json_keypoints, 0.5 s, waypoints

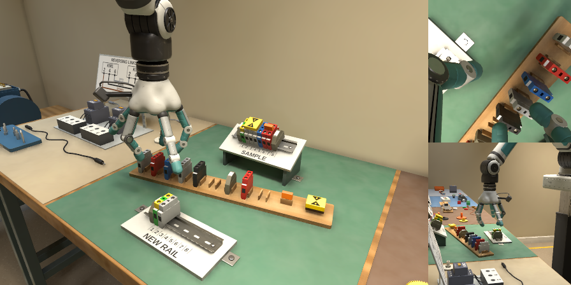R 646 1 965, 2 5 -100, 86 -50 -1, 65, tips 0 -40 147, 112 -37 129, 24 33 147, -23 33 146, -112 -36 130. Camera 144 -244 1220, 89 21 -41, 23 -97 -1
{"arm": {"points": [643.9, -5.7, 1085.0, 609.0, 22.0, 965.7, 682.5, -20.9, 964.7], "thumb": [0.0, -40.4, 146.9], "index": [112.5, -36.6, 129.4], "middle": [24.0, 33.3, 146.5], "ring": [-23.4, 32.6, 146.5], "little": [-111.6, -36.3, 130.4]}}

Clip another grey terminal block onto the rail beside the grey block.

{"arm": {"points": [737.8, 57.8, 1051.5, 699.5, 82.3, 932.4, 778.1, 46.7, 931.1], "thumb": [0.0, -40.6, 146.9], "index": [112.4, -36.5, 128.6], "middle": [24.7, 34.0, 146.4], "ring": [-23.8, 33.4, 146.4], "little": [-113.6, -37.3, 128.4]}}
